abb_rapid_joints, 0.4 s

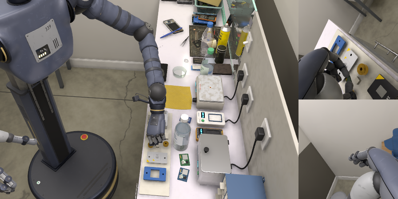R joints 59 105 -44 144 46 -63 140, 460 -372 500, 76 36 -54, 45 -89 3, 96, tips 15 -12 123, 21 106 124, 4 106 125, -13 107 122, -28 104 102. L joints 39 40 -69 89 61 -37 -39, 522 124 38, 27 7 -96, -26 97 0, 2, tips 17 -33 106, 18 -58 108, 7 -43 71, -10 -40 63, -21 -39 57. Torso joints 778. Base. Camera 896 -499 1097, -38 56 -74, 83 56 1
T_ROB_R: MoveAbsJ [59.0,104.9,-44.3,143.8,46.3,-62.6,140.2], vmax, fine, tool0;
T_ROB_R: g_MoveTo 96.0;
T_ROB_R: Set_thumb [14.9,-12.0,123.1];
T_ROB_R: Set_index [21.1,105.6,124.2];
T_ROB_R: Set_middle [3.9,106.3,125.3];
T_ROB_R: Set_ring [-12.5,106.7,121.6];
T_ROB_R: Set_little [-28.1,104.4,102.2];
T_ROB_L: MoveAbsJ [38.9,39.8,-68.7,89.5,60.6,-36.6,-38.6], vmax, fine, tool0;
T_ROB_L: g_MoveTo 2.4;
T_ROB_L: Set_thumb [17.2,-33.4,106.4];
T_ROB_L: Set_index [18.3,-58.3,107.8];
T_ROB_L: Set_middle [6.8,-43.3,70.8];
T_ROB_L: Set_ring [-10.0,-40.2,62.7];
T_ROB_L: Set_little [-21.4,-39.4,56.6];
Set_torso [777.9];
Set_base [0.0,0.0,0.0];

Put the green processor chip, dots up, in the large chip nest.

T_ROB_L: MoveAbsJ [43.6,40.7,-71.2,82.4,94.3,-47.9,-88.1], vmax, fine, tool0;
T_ROB_L: g_MoveTo 0.0;
T_ROB_L: Set_thumb [17.3,-35.3,105.5];
T_ROB_L: Set_index [18.4,-56.5,107.0];
T_ROB_L: Set_middle [6.7,-43.2,71.0];
T_ROB_L: Set_ring [-10.0,-40.3,62.5];
T_ROB_L: Set_little [-20.9,-39.5,57.0];
